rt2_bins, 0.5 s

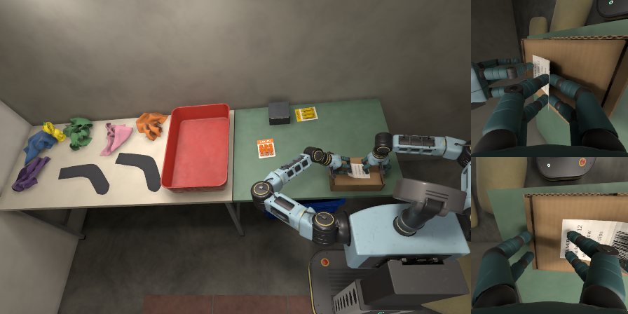R 443 -72 101, -1 -9 -100, 4 100 -9, 52, tips 18 -34 131, 19 34 131, -19 34 131, -19 -34 131. L 447 50 107, -3 -77 -64, 2 64 -77, 0, tips 18 5 131, 19 -6 131, -19 -7 130, -19 4 131. Base. Camera -209 392 1390, 50 13 -85, 1 -99 -15

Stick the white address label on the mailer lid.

0 128 128 117 128 128 128 136 128 128 128 128 128 128 128 128 128 128 128 128 127 126 128 145 128 128 255 128 136 131 128 112 136 128 115 134 128 141 134 128 128 128
